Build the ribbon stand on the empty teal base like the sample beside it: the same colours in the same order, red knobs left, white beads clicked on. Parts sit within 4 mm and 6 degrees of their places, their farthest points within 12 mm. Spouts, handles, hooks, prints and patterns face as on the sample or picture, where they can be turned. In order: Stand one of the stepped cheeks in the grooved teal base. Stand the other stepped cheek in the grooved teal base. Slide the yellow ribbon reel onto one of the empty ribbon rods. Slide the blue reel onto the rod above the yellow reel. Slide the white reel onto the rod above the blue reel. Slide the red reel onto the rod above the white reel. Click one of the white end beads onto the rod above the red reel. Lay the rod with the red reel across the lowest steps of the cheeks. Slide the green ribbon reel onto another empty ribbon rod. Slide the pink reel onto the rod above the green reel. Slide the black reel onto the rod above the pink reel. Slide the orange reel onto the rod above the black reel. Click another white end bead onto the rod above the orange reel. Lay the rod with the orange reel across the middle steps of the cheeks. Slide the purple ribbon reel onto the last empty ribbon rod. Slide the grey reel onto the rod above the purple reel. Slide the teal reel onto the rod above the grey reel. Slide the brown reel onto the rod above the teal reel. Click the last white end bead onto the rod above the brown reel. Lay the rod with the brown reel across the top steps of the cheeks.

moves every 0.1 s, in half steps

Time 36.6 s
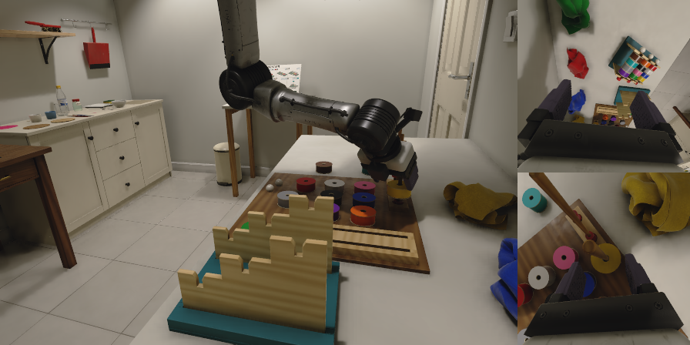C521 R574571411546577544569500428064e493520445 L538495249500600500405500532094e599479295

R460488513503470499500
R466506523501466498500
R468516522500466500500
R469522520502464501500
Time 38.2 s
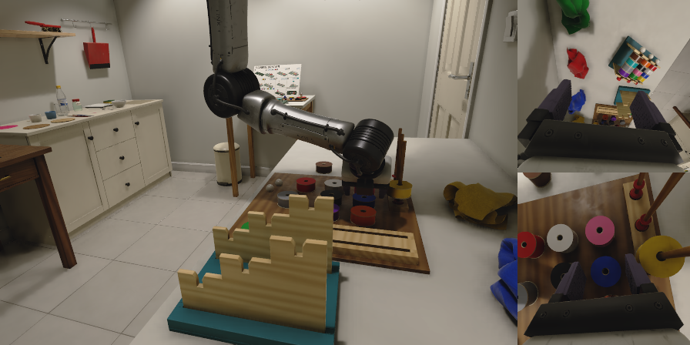C521 R560582418520576561595500468064e486523434 L538495249500600500405500532094e599479295

R500538500
R502524501
R500512500
hold
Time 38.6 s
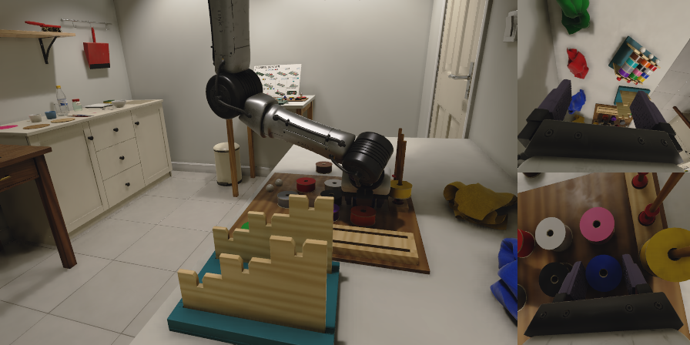C521 R561587418520576561595500468056e488523433 L538495249500600500405500532094e599479295

hold
R500500500499500502492
hold
hold
hold
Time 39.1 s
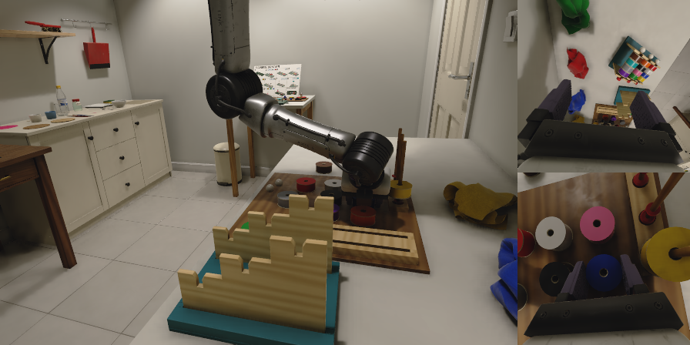C521 R560587418520577561595501468051e488523433 L538495249500600500405500532094e599479295

R502486501500500500496
R502468501500502500500e488498505
R505442498500510500500
R509420491500520500500
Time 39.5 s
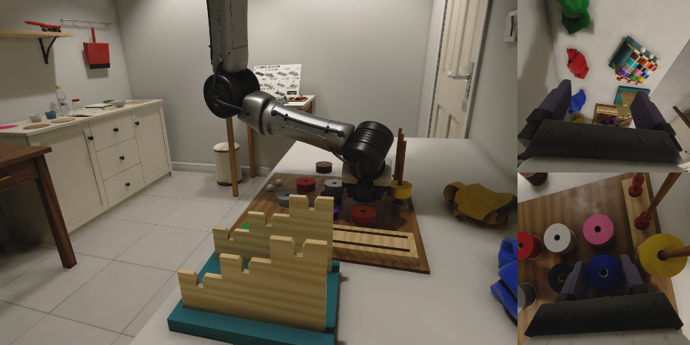C521 R561580418522577560594501465051e486523435 L538495249500600500405500532094e599479295

R514408489501528498500
R520404488501532498500
R521406486500534500500
R524410483500534500500
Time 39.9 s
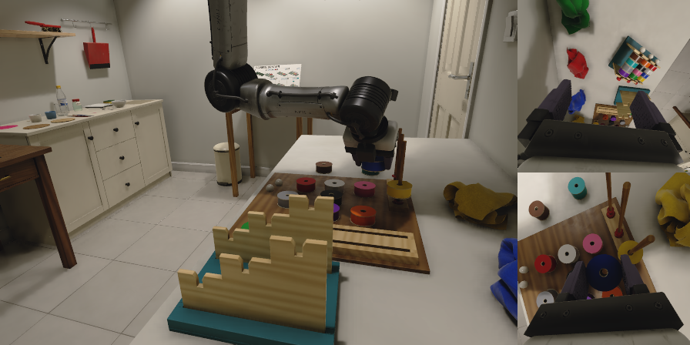C521 R565560415535577553584500445051e486520443 L538495249500600500405500532094e599479295

R530420477500534500500
R534434473500532500500
R533456475500526500500
R526478480500518500500e525500499
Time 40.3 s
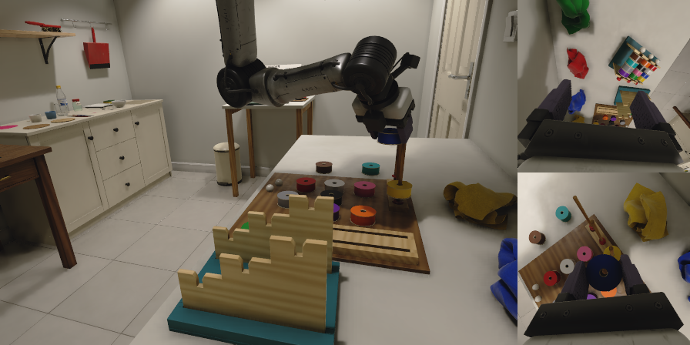C521 R570547410545577545570500429051e493519448 L538495249500600500405500532094e599479295

R515494488
hold
hold
hold
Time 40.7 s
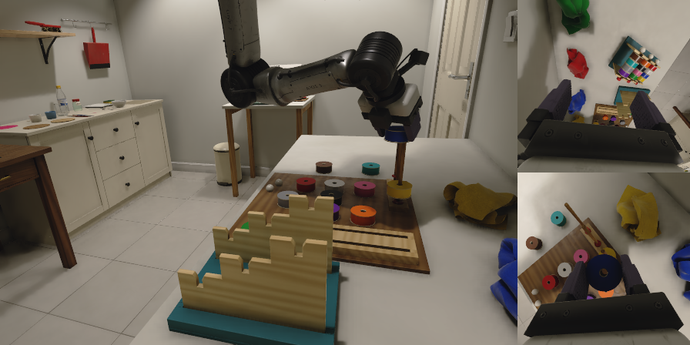C521 R573545408548577542566500425051e495519447 L538495249500600500405500532094e599479295

hold
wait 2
R511500510500502500500
R521502520
R531504527
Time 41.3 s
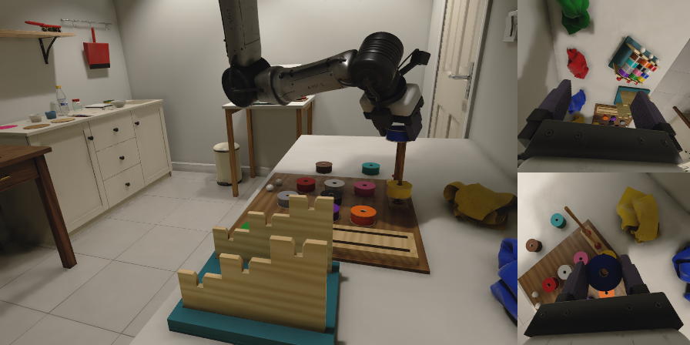C521 R575545410548577542566500425051e496518449 L538495249500600500405500532094e599479295

R533508528
R520512517
R507520508
R500530500
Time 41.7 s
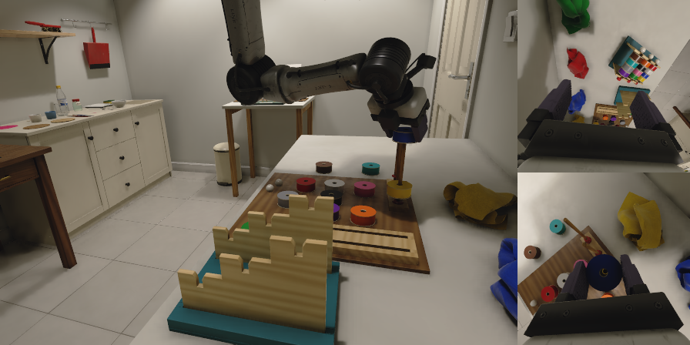C521 R580548414548577542566500425051e498518451 L538495249500600500405500532094e599479295

R498542499
R500560500
R500576500
R498578499
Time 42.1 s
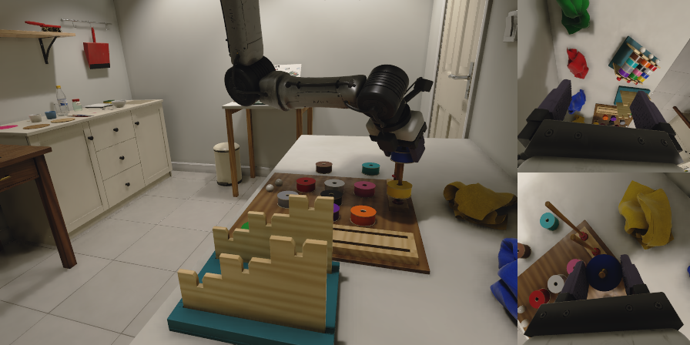C521 R580561414548577542566500425051e497518449 L538495249500600500405500532094e599479295

R498570499500500500500
R498552499
R500532500500500500513e496504487
R500514500
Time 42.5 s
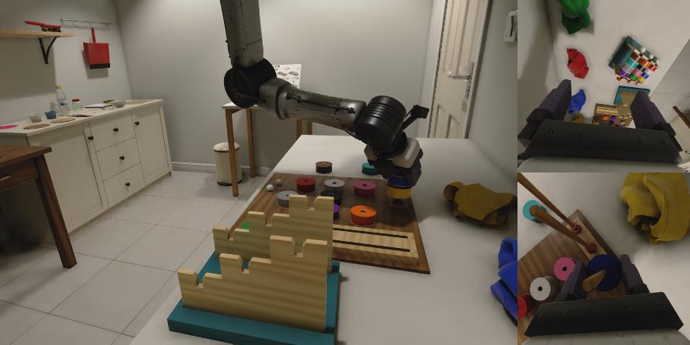C521 R580572414548577543566500425051e497519446 L538495249500600500405500532094e599478295

hold
hold
hold
hold
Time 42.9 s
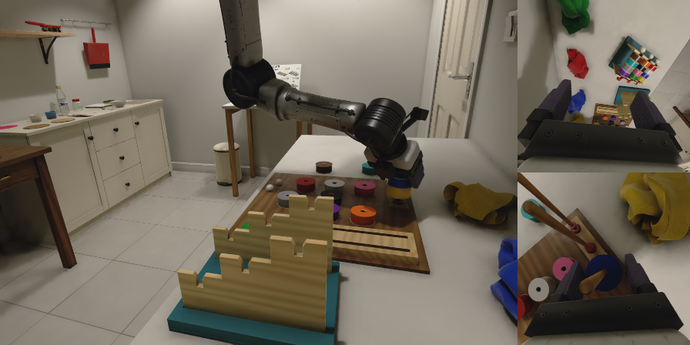C521 R580573414548577542566500425064e497519446 L538495249500600500405500532094e599478295

hold
hold
R494488495
R484476487
R471464483500498500500
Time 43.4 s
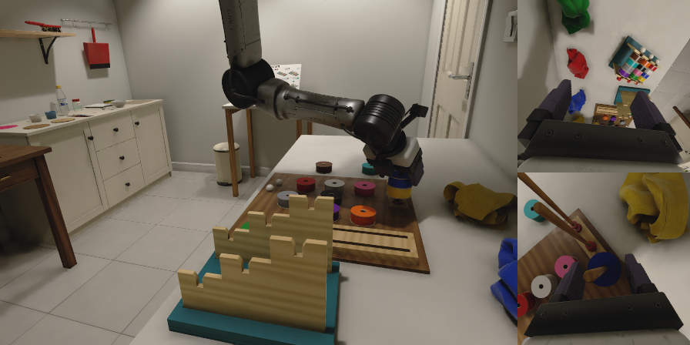C521 R578570413548577542566500425064e495519446 L538495249500600500405500532094e599478295

R457458487500494500500
R439464509500486500500
R421480536500478500500
R412494556500472500500
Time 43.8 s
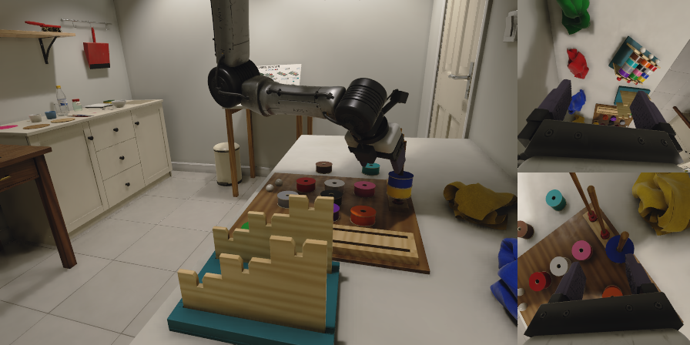C521 R568563413545577546571500430064e485518448 L538495249500600500405500532094e599478295

R417504565500470500500
R430518570500468500500
R444530573503466499500
R464546574503466499500
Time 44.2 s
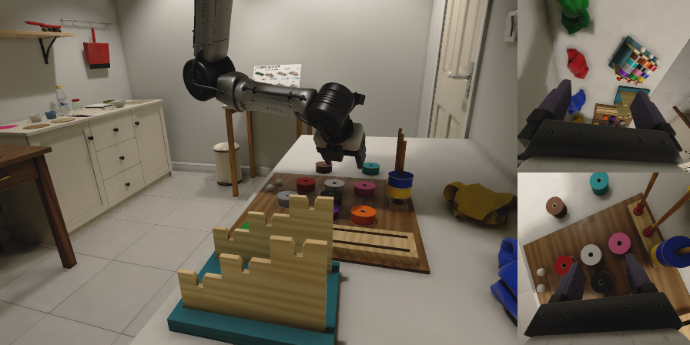C521 R550566429532577556587500451064e471514451 L538495249500600500405500532094e599478295

R483554568500468500500
R497546553500476500500
R504532531500486500500
R503516513
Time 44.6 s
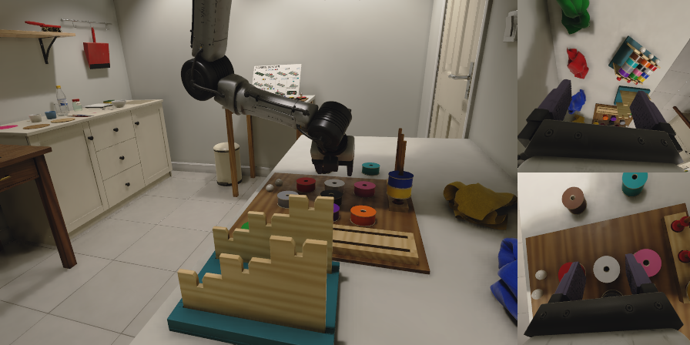C521 R548576441521576561594500467064e471514451 L538495249500600500405500532094e599478295

R501504503500498500500
hold
hold
hold
R499510497
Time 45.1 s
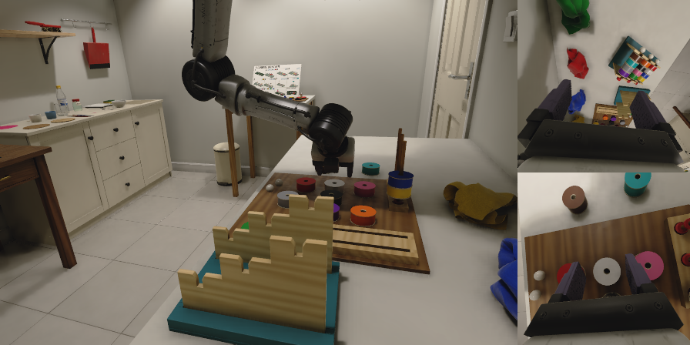C521 R548577441521576561595500468064e472514451 L538495249500600500405500532094e599478295

R499522497
R501536498e506508485
R501544498499500502492
R499538497
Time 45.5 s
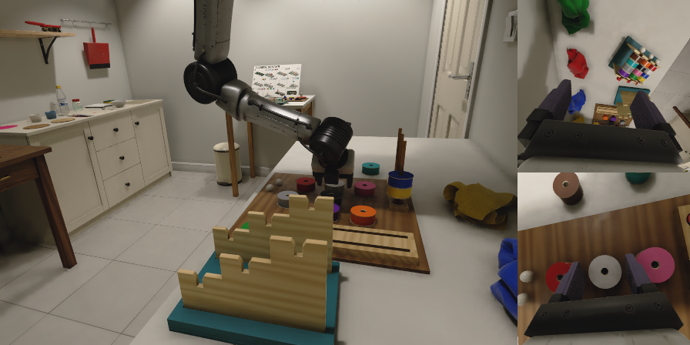C521 R548585441520577561595501468064e473516448 L538495249500600500405500532094e599478295

R500524500
R499512502
hold
hold
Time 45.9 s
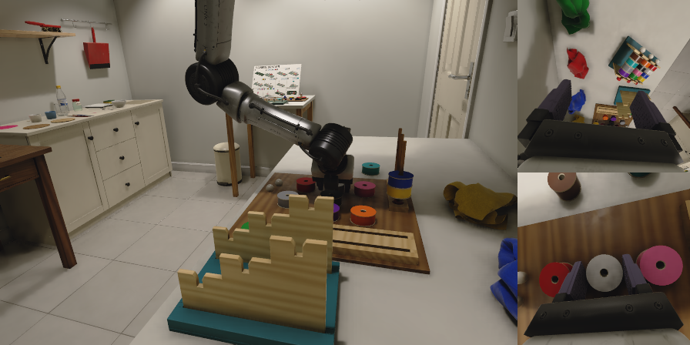C521 R548587441520577561595500468056e474516448 L538495249500600500405500532094e599478295

R500500500500500500492
hold
hold
hold
R500486500500500500496
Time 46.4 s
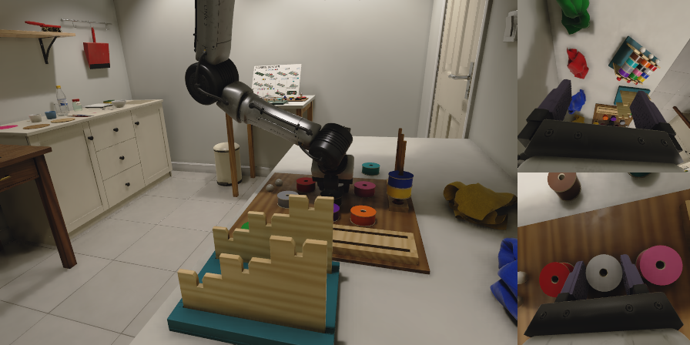C521 R548587441520577561595500468051e474516448 L538495249500600500405500532094e599478295

R502470496
R511454488500506500500
R520444474500512500500
R533436458500520500500
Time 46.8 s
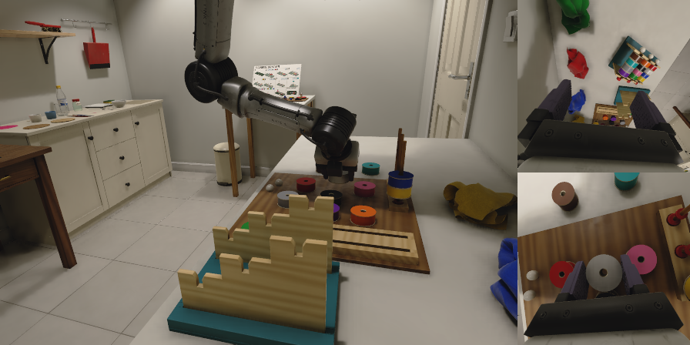C521 R551576437524577559593500462051e473515450 L538495249500600500405500532094e599478295

R543430443500526500500
R548428437501528498500
R549430440501528498500
R547430439500528500500
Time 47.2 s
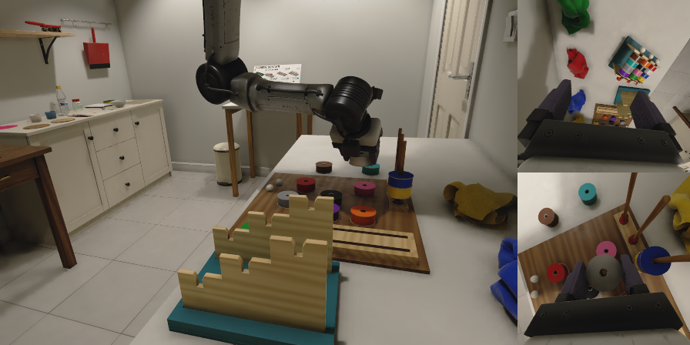C521 R561561424536577553583500444051e480516450 L538495249500600500405500532094e599478295

R547432439500528500500e545510492
R548434437500528500500e549512487
R545440440500528500500
R535456455500522500500
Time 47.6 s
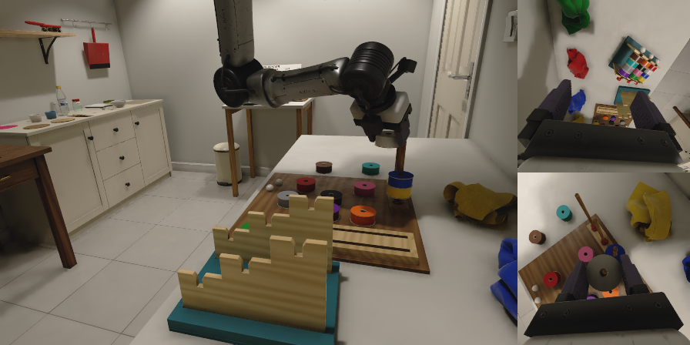C521 R571547411546577545569500428051e491519448 L538495249500600500405500532094e599479295

R522474471500514500500
R510490485
hold
hold
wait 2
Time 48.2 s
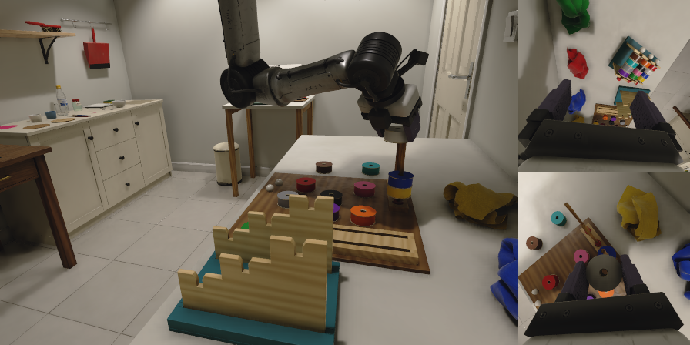C521 R573545408548577543566500425051e495519447 L538495249500600500405500532094e599479295

hold
hold
R512500511
R525502522
R534504531
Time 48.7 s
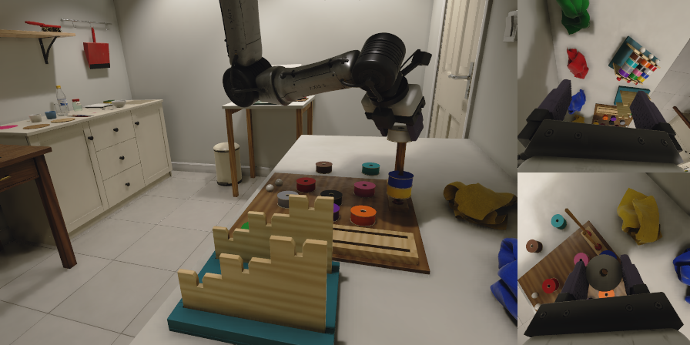C521 R577545411548577543567500425051e496519448 L538495249500600500405500532094e599479295

R532508530
R520514517
R506522505
R500538500
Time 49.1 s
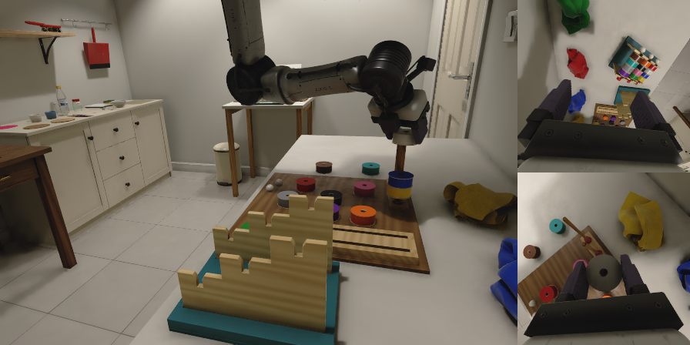C521 R580549414548577543567500425051e498518450 L538495249500600500405500532094e599479295

R498554499
R498566499
R498570499
R498558499
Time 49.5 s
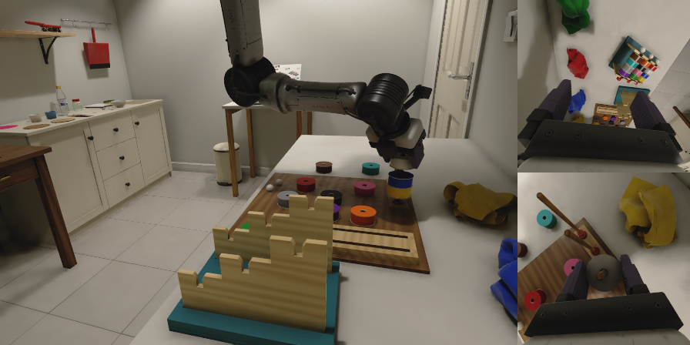C521 R580564414548577543567500425051e497518449 L538495249500600500405500532094e599479295

R500536500498500499513
R500516500
hold
hold
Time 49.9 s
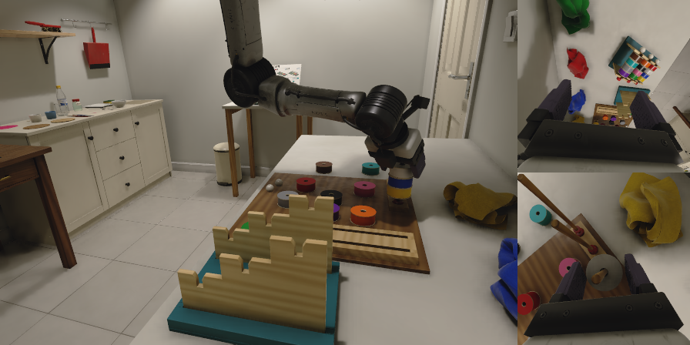C521 R580567414548577542567500425063e497519448 L538495249500600500405500532094e599479295

hold
hold
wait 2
R494488495
R484474487e486502493
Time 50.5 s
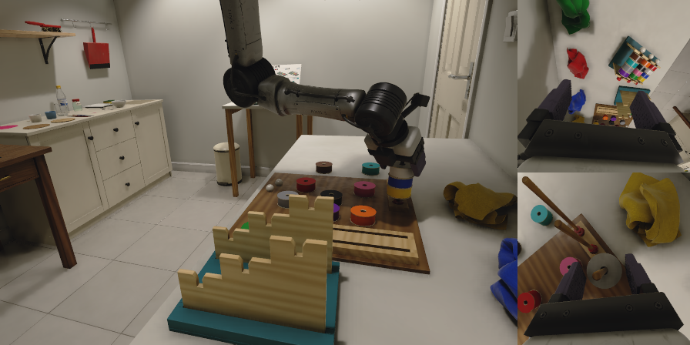C521 R579565414548577542567500425064e497519448 L538495249500600500405500532094e599479295

R471464483
R460464486
R445482510
R433506538
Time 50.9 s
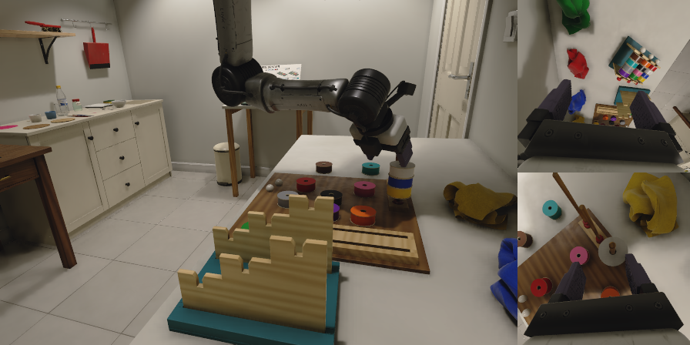C521 R569560413548577542567499425064e489518449 L538495249500600500405500532094e599478295

R426522556
R427532563
R428534566
R428534566
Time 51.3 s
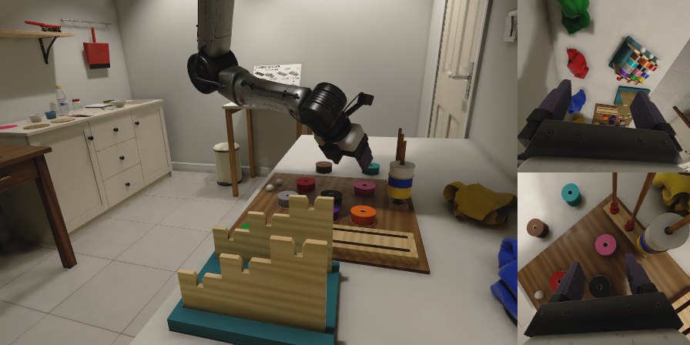C521 R553566427548577542567499425064e474511459 L538495249500600500405500532094e599478295

R425534567
R426536565
R428534564e436458519
R435532561e441460514
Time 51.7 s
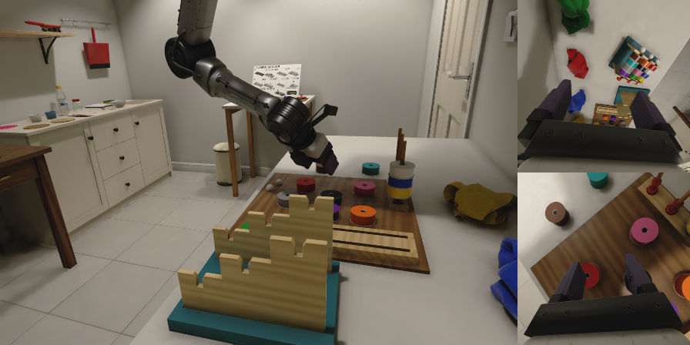C521 R538574441548577542567499425064e459501465 L538495249500600500405500532094e599478295

R447524545
R467514528
R486508513
hold
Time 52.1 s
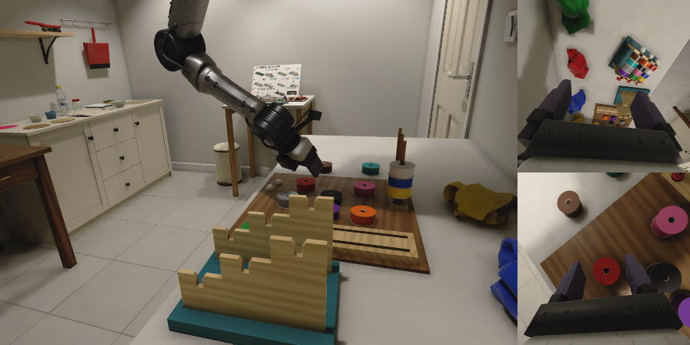C521 R532576447548577542567499425064e453497466 L538495249500600500405500532094e599478295

hold
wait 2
R500510500500502500500
R500522500
R498536499
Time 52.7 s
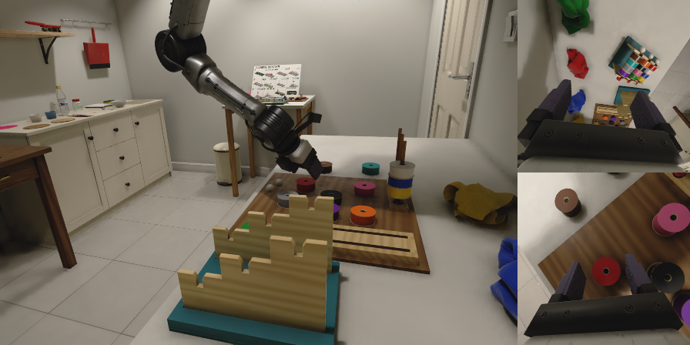C521 R532578447548577542566499425064e454497466 L538495249500600500405500532094e599478295

R498544499502500501492
R500538500
R503524499
R500512500
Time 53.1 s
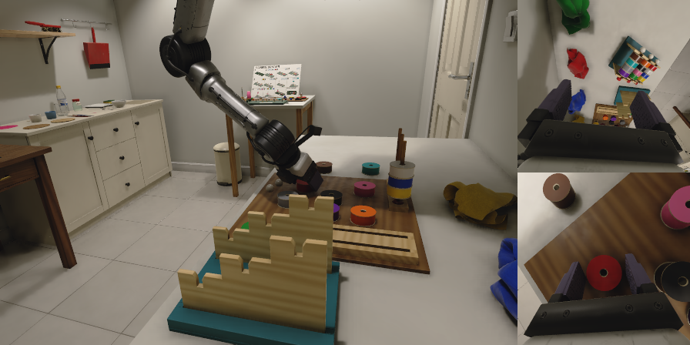C521 R532586446548577543566500425062e456501464 L538495249500600500405500532094e599478295

hold
hold
R500500500500500500492
hold
